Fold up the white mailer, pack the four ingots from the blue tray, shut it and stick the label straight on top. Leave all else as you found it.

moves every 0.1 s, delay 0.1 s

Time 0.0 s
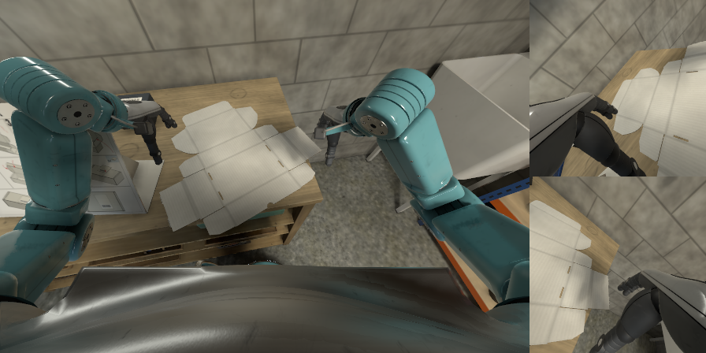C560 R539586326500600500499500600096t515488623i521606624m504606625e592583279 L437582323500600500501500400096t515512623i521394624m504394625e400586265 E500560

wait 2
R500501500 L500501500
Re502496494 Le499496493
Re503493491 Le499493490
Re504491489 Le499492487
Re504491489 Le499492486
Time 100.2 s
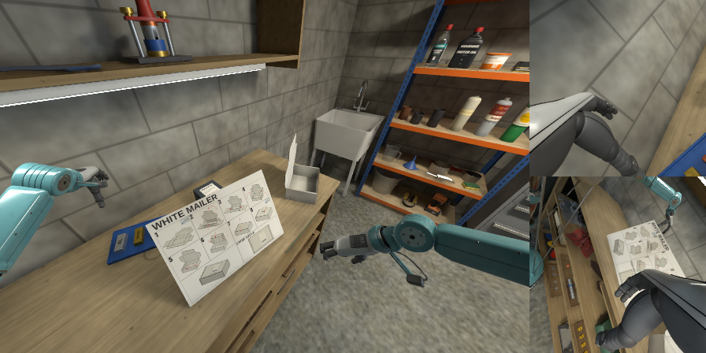C537 R557629317504598521402500518067t516506624i521587625m504588625e623555256 L359603360484596521542526413096t515512623i521394624m504394626e381583258 E512537

L491550490490501498500
L491549490490500498500
L491548490490500499500
L492549491491501499500
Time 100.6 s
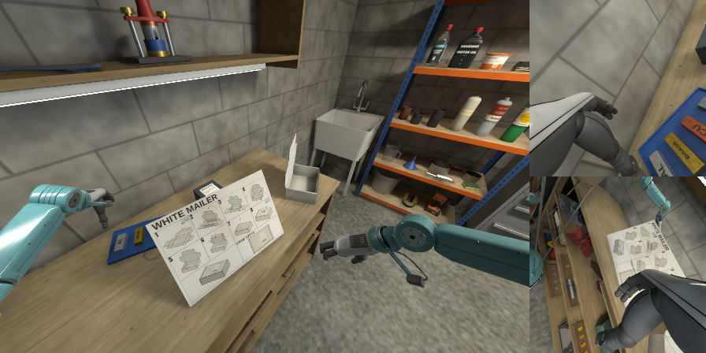C537 R557629317504598521402500518067t516506624i521587625m504588625e623555256 L355625355487599506541511410096t515512623i521394624m504394626e383585258 E511537

L493550493492501499500
L496550495
L499547498498500500500
L500530499
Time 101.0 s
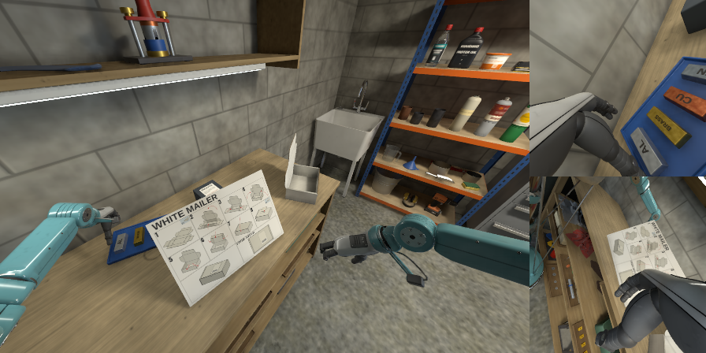C537 R557629317504598521402500518067t516506624i521587625m504588625e623555255 L353646351489599496541500409096t515512623i521394624m504394626e387589262 E511537

L500511500
L500501500
hold
hold
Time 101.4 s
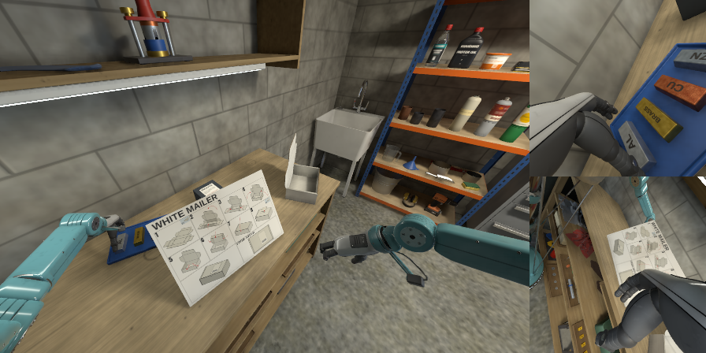C537 R557629317504598521402500518067t516506624i521587625m504588625e623555256 L353654351489599495540500409096t515512623i521394624m504394626e390590264 E511537

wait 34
L500501500t500496502i500502501
L500506499t500492502i500509502m500505500
L500512497i500508501
L499517498i500504500
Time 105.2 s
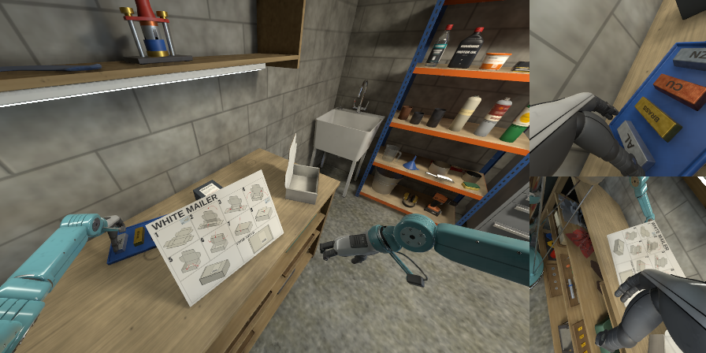C537 R557629317504598521402500518067t516506624i521587625m504588625e623555256 L353655351489599495540500409093t515507624i521401626m504397625e390591264 E511537

L499517499m500505500
L500511500i500495498
Lt500504499i500494498m500505500
Li500491498m500505500
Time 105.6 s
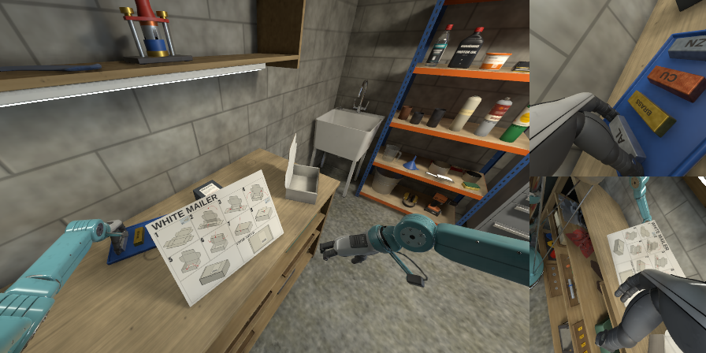C537 R557629317504598521402500518067t516506624i521587625m504588625e623555255 L352661350489599495541500409085t515504625i521404627m504402625e392592266 E511537

Lm500505500
Lm500505500
Lm500505500
Lt500494501i500501500m500501500
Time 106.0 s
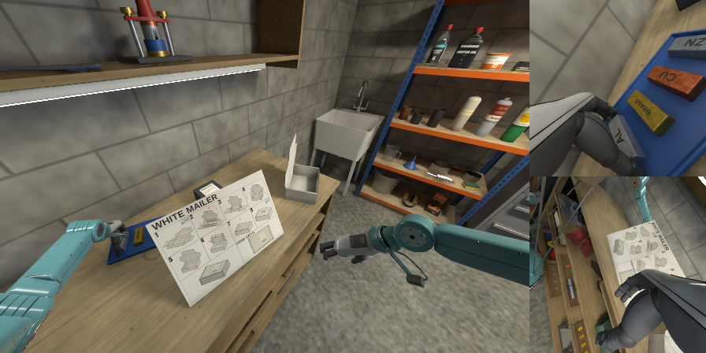C537 R557629317504598521402500518067t516506624i521587625m504588625e623555255 L353661350489599495541500409090t515508624i521398625m504408625e393592266 E511537

Lt501482503i500509502m500504500
Lt501471502i500516503m500507499
Lt501469500i500515502m500511499
Lm500511499
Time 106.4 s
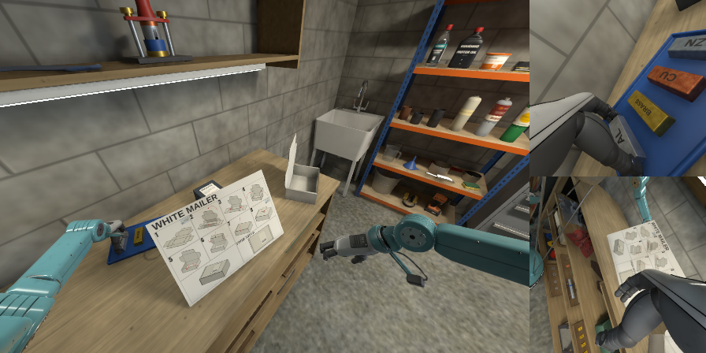C537 R557629317504598521402500518067t516506624i521587625m504588625e623555256 L353661350489599495541500409079t515502625i521407628m504409625e392592266 E511537

Lt501470500
hold
hold
L500478500
L501455501501500500500
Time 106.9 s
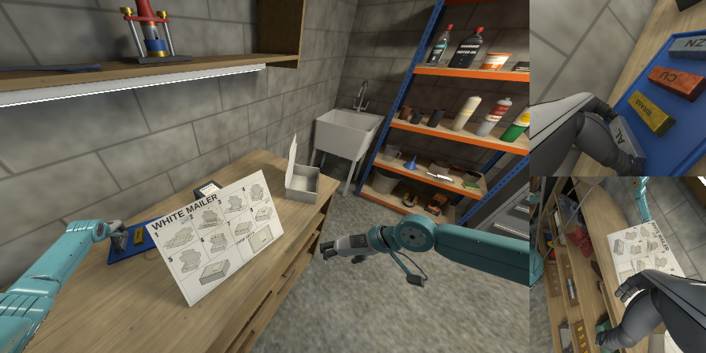C537 R557629317504598521402500518067t516506624i521587625m504588625e623555255 L353660350489599495541500409078t515502625i521408628m504410625e392592266 E511537

L503442503505500501500
L505442503507500501500
L506443505509500501500
L507444506510500501500
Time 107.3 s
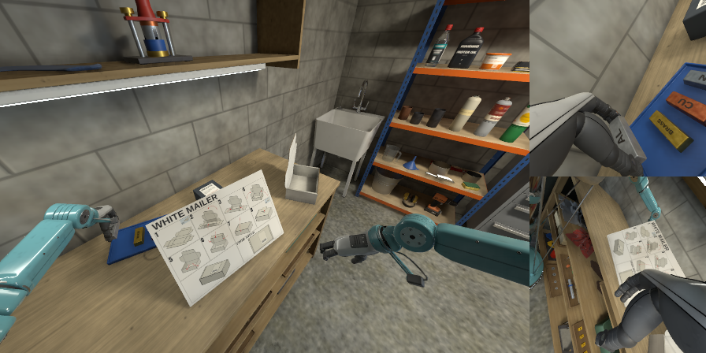C537 R557629317504598521402500518067t516506624i521587625m504588625e623555256 L354637352487599503541508409078t515502625i521408628m504410625e386588258 E511537

L507444506510500501500
L506444506510500501500
L507445506510500501500
L507446505510500502500e493490498
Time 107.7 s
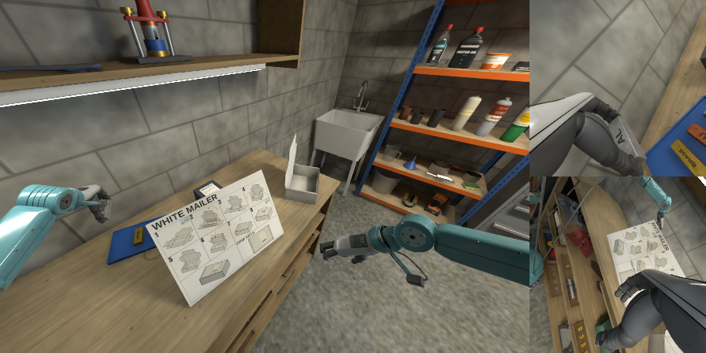C537 R557629317504598521402500518067t516506624i521587625m504588625e623555256 L357613355485597518540522411078t515502625i521408628m504410625e382585254 E511537

L507445506510499502500
L507445506510499502500
L507445506510500501500
L506449505509500501500
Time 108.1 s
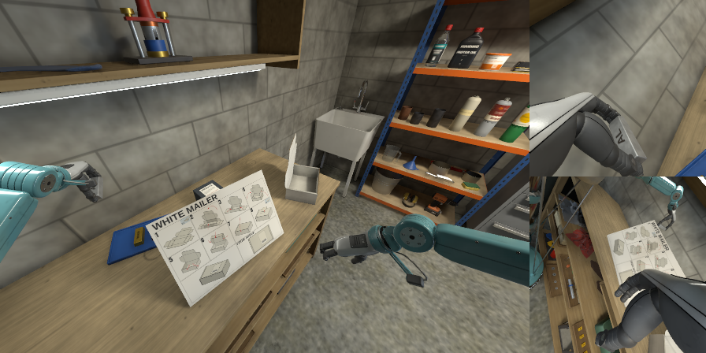C537 R557629317504598521402500518067t516506624i521587625m504588625e623555256 L360590358482593532540536416078t515502625i521408628m504410625e380582254 E511537

L504469503505500501500
L501488501
hold
L500500500501500500500
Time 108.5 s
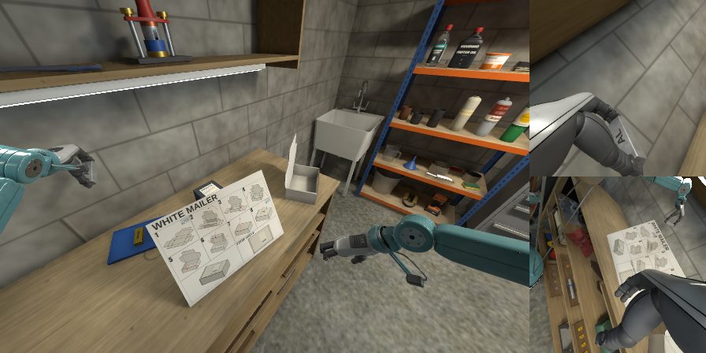C537 R557629317504598521402500518067t516506624i521587625m504588625e623555256 L361579359481591538540542418078t515502625i521408628m504410625e378579256 E511537

hold
hold
hold
B503498494
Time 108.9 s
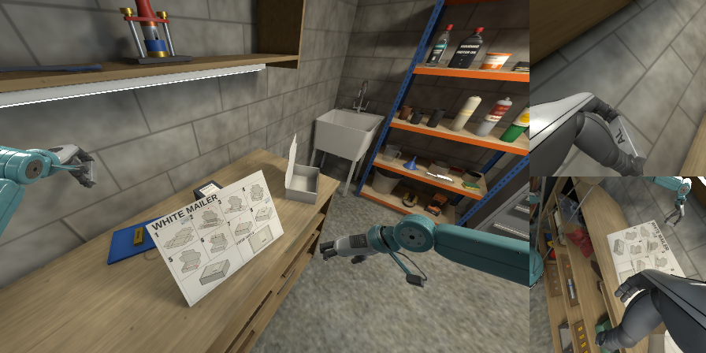C537 R557629317504598521402500518067t516506624i521587625m504588625e623555256 L361579359481590538540543419078t515502625i521408628m504410625e379579256 E511537

B509493483
B515488471
B521484460
Li499509501m501510499 B526480451
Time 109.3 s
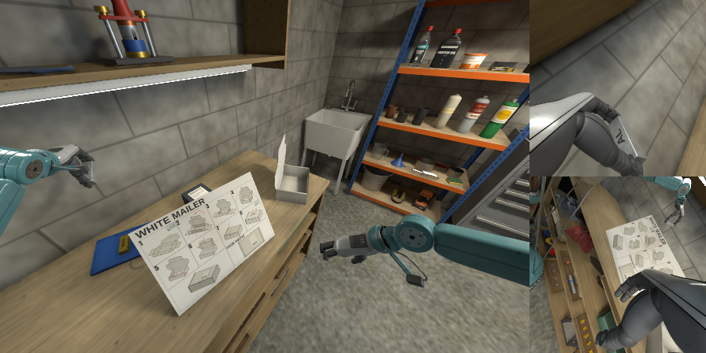C537 R557629317504598521402501518067t516506624i521587625m504588625e622555257 L361579359482590538540543419078t515502625i521408628m504410625e377579253 E512537

B530477442
B533474435
B536471430
B538470427
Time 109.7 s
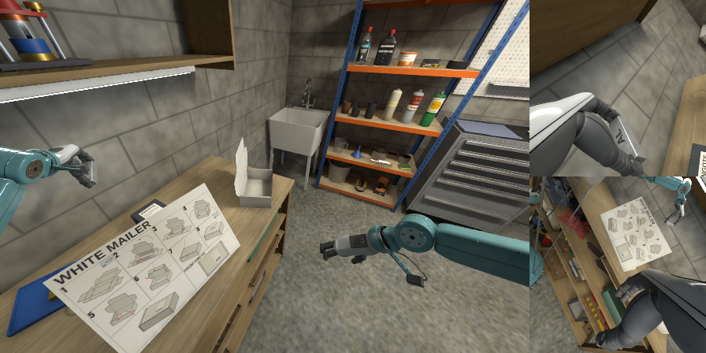C537 R557629317504598521402501518067t516506624i521587625m504588625e620555257 L361579359482591538540542419078t515502625i520408628m504410625e376579251 E512537

B538469425
B537469425
B536470427
B535472432
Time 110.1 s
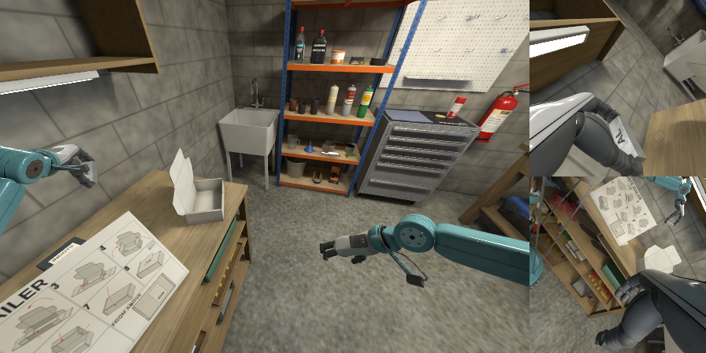C537 R557629317504598521402500518067t516506624i521587625m504588625e620555257 L361579359481591538540542419078t515502625i520408628m504410625e376579250 E512537

B532475438
B528478445
B523482454
B518486465
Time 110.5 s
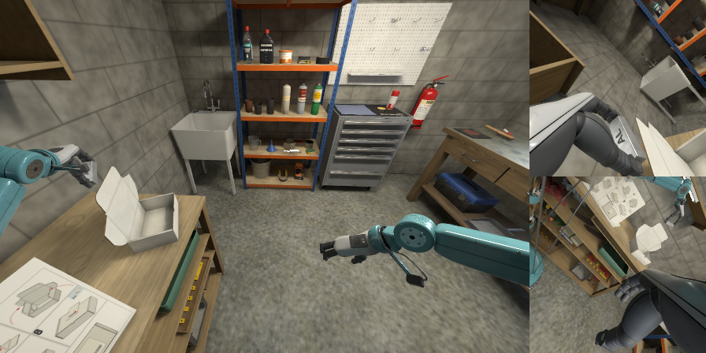C537 R557629317504598520402500518067t516506624i521587625m504588625e621555256 L361579359481591538540542419078t515502625i520408628m504410625e376579252 E511537

B513491476
B507495487
hold
hold
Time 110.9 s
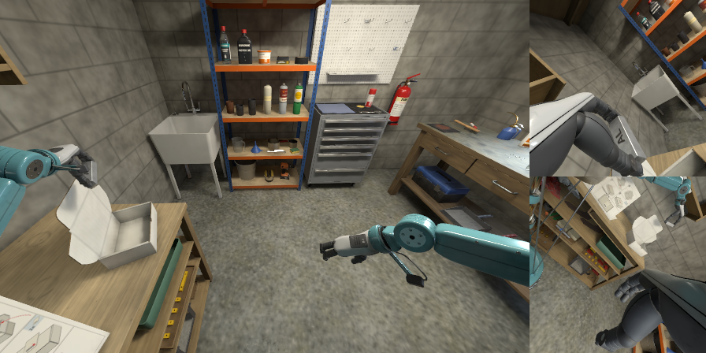C537 R557629317504598520402500518067t516506624i521587625m504588625e623555255 L361579359481591538540542419078t515502625i520408628m504410625e378579255 E511537

hold
hold
hold
hold
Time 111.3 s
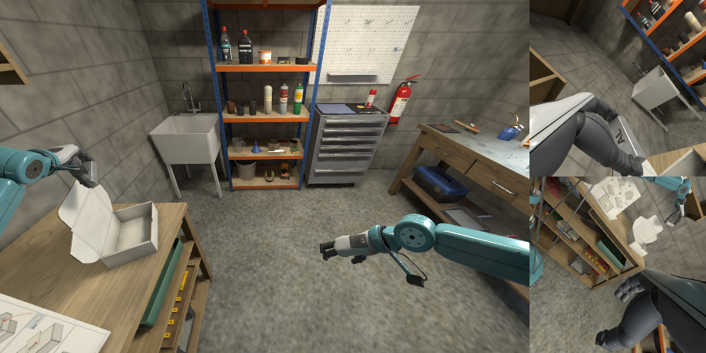C537 R557629317504598521402500518067t516506624i521587625m504588625e623555255 L361579359481590538540543419078t515502625i520408628m504410625e379579256 E512537

hold
L499521500495500499500
L498543501490499498500
L498554501488499498500
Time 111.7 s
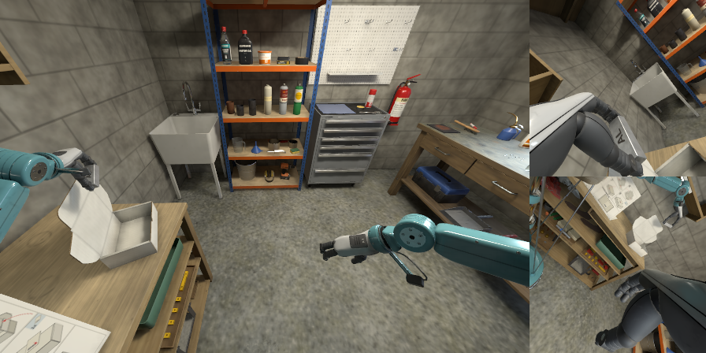C537 R557629317504598521402500518067t516506624i521587625m504588625e623555256 L361585359482592534541538417078t515502625i520408628m504410625e379579256 E511537

L498553501488499498500
L498552501488500498500
L498552501488500498500
L498553500488499498500
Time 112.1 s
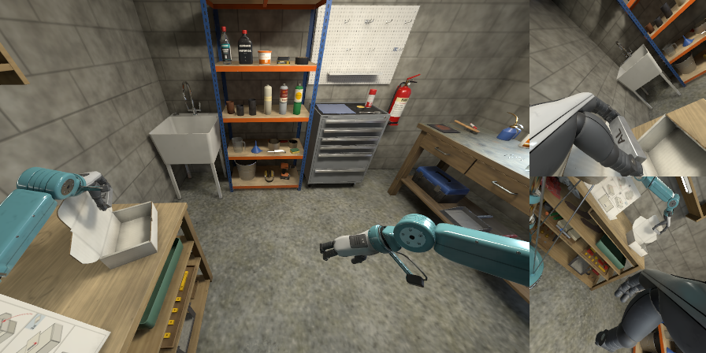C537 R557629317504598521402500518067t516506624i521587625m504588625e623555256 L360608359485598516542521412078t515502625i520408628m504410625e381582258 E511537

L498552501489499498500
L499552501489499498500
L499553500490500498500
L499553500493500499500
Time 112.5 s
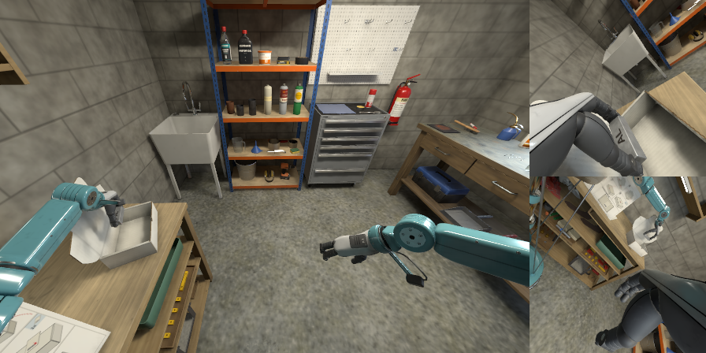C537 R557629317504598521402501518067t516506624i521587625m504588625e623555256 L359631358488599499544505410078t515501625i520408628m504410625e385585264 E511537

L499552500
L500551500
L500548500500500500500
L500535500
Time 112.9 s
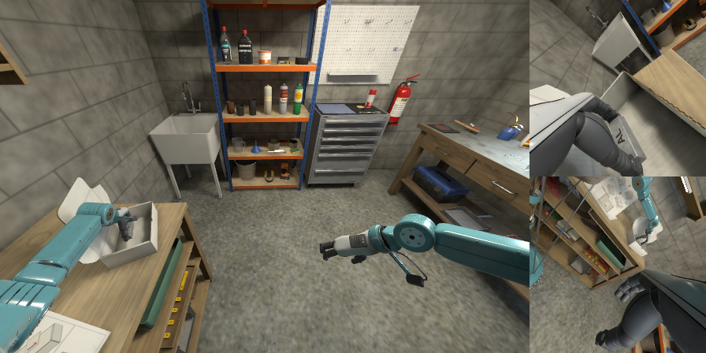C537 R557629317504598521402501518067t516506624i521587625m504588625e623555256 L359654358489599495544500410078t515501625i520408628m504410625e393590270 E511537

L501520500
hold
L500501500
L499500500
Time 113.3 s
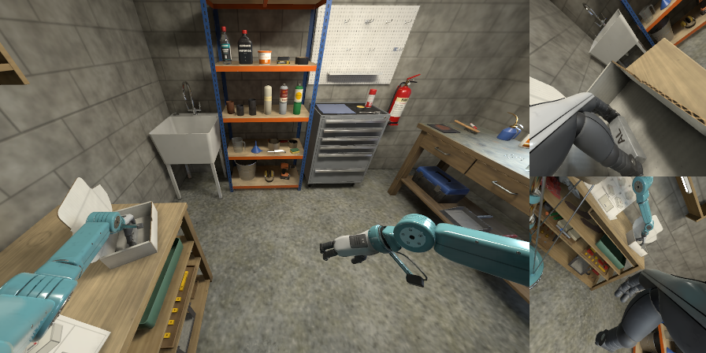C537 R557629317504598521402500518067t516506624i521587625m504588625e623555256 L359661358489599495544500410078t515501625i520408628m504410625e397591274 E511537

hold
L500500500t501477501i500506501m500507500
Lt500492501i500502500m500503500
Lt500501500i500499500m500499500
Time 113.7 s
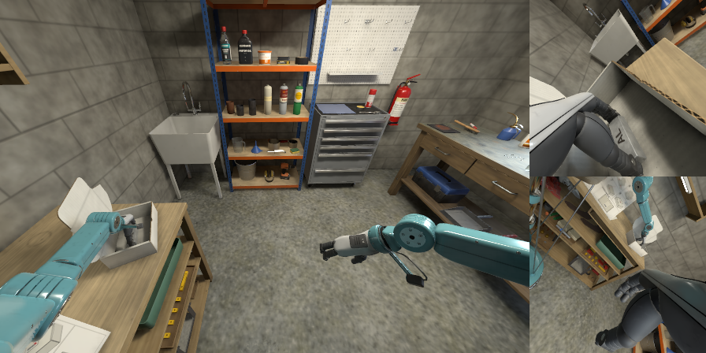C537 R557629317504598521402500518067t516506624i521587625m504588625e623555256 L359661358489599495544500410078t515501625i520408628m504410626e397591274 E511537

Lt500501500i500499500
Lt500501500i500498500m500498500
Lt500501500m500498500
Lt500505499i500497499m500493500
Lt500506499i500492498m500487500
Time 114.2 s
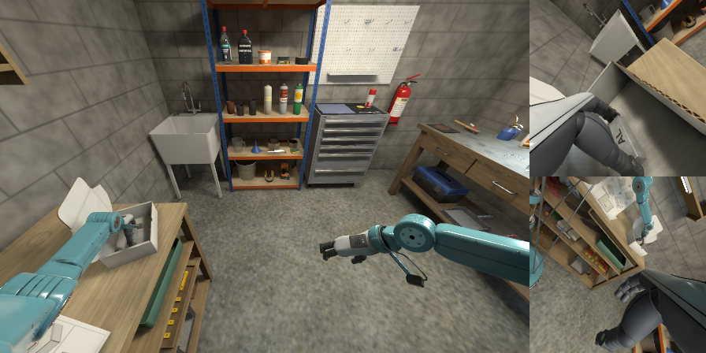C537 R557629317504598521402500518067t516506624i521587625m504588625e623555256 L359661358489599495544500410083t515505625i520407628m504408626e397591274 E511537

Lt500506499i501487497m500488500
Li501487496
Li501494498
hold
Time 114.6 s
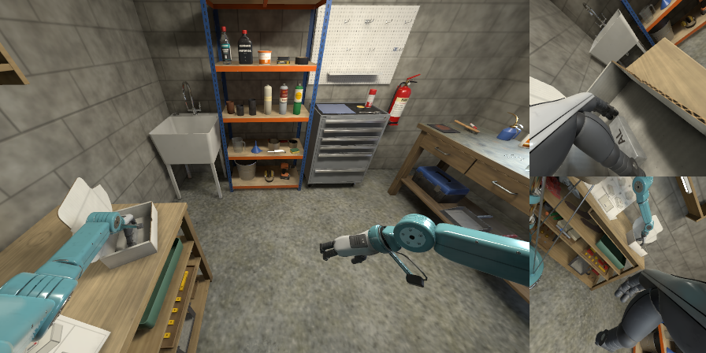C537 R557629317504598521402500518067t516506624i521587625m504588625e623555256 L359661358489599495544500410096t515511623i521397625m504395626e397591274 E511537

hold
hold
Lt500501500
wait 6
L500495500
L500487500
L499471500
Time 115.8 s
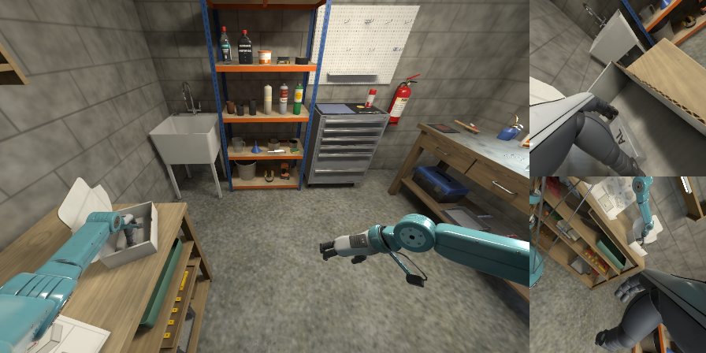C537 R557629317504598521402500518067t516506624i521587625m504588625e623555256 L359661358489599495544500410096t515512623i521397625m504394626e397591273 E511537

L500457500
L500448500501500500500
L501447500503500500500
L501446500506500501500
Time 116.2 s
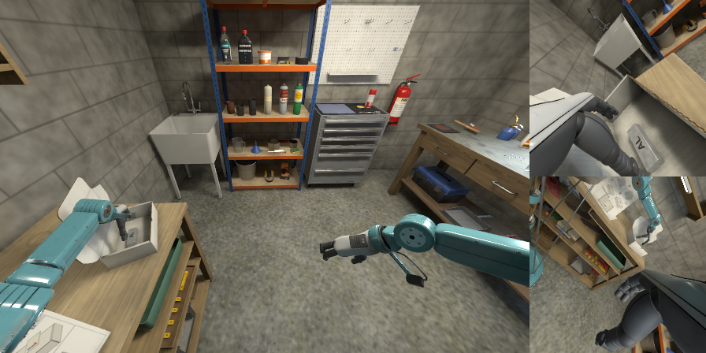C537 R557629317504598521402500518067t516506624i521587625m504588625e623555256 L359644358489599496544501410096t515512623i521397625m504394626e390588268 E511537

L502447500509500502500
L502447500511501502500e484488483
L502447500511501502500
L502447501511501501500
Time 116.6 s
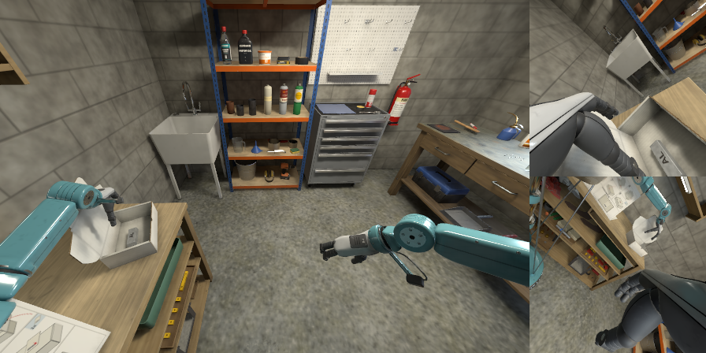C537 R557629317504598521402500518067t516506624i521587625m504588625e623555256 L360621359486599508543513411096t515512623i521397625m504394626e384584261 E511537

L503447501511501501500
L502447501511501502500
L502447501511500502500
L502447500511500502500
